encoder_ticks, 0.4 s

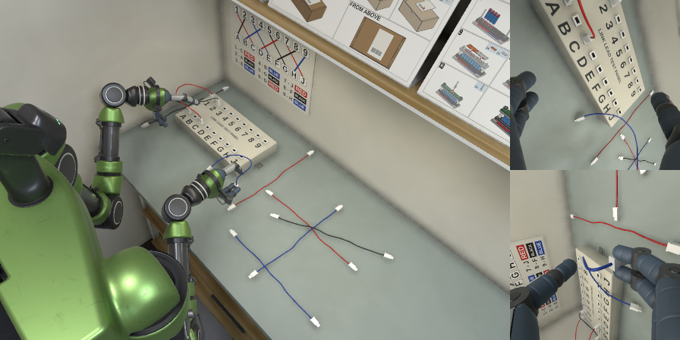R joints -54 7 109 105 52 59, 543 127 142, 82 5 -57, -57 -6 -82, 38, tips 0 -28 145, 12 27 147, -12 27 147. L joints 43 16 119 63 -84 124, 563 451 185, 60 -7 -79, 67 -49 55, 122, tips 0 70 145, 12 -69 147, -12 -69 146. Torso joints 519. Base. Camera 4 -576 1218, 43 49 -76, 75 -66 0
1430,2128,3291,3242,2636,2723,38,0,-28,145,12,27,147,-12,27,147,2538,2229,3399,2760,1093,3462,122,0,70,145,12,-69,147,-12,-69,146,519,0,0,2048

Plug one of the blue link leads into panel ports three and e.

1535,1999,3361,3231,2581,2790,38,0,-28,146,12,27,146,-12,27,146,2538,2229,3398,2760,1093,3461,122,0,70,146,12,-69,146,-12,-69,146,519,0,0,2048
